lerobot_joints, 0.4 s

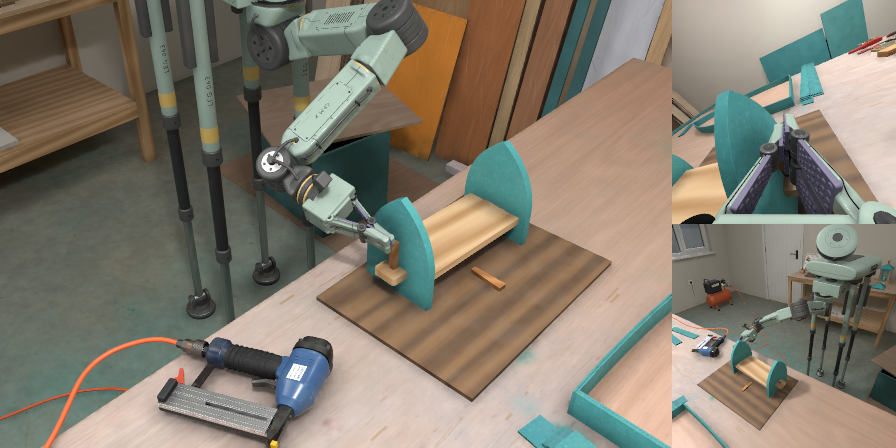R joints -14 113 117 114 152 95 -101, 830 -204 140, 96 21 -17, 13 -91 -39, 0. Torso joints 609. Base. Camera 1542 -860 884, -64 49 -59, 62 79 0
{"j1.pos": -14.0, "j2.pos": 112.6, "j3.pos": 117.1, "j4.pos": 113.7, "j5.pos": 152.0, "j6.pos": 95.2, "j7.pos": -101.1, "grip.pos": 0, "t1.pos": 608.8, "forward.pos": 0.0, "left.pos": 0.0, "turn_left.pos": 0.0}

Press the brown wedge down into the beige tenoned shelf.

{"j1.pos": -16.1, "j2.pos": 110.3, "j3.pos": 114.6, "j4.pos": 114.4, "j5.pos": 153.7, "j6.pos": 96.1, "j7.pos": -108.5, "grip.pos": 0, "t1.pos": 609.4, "forward.pos": 0.0, "left.pos": 0.0, "turn_left.pos": 0.0}
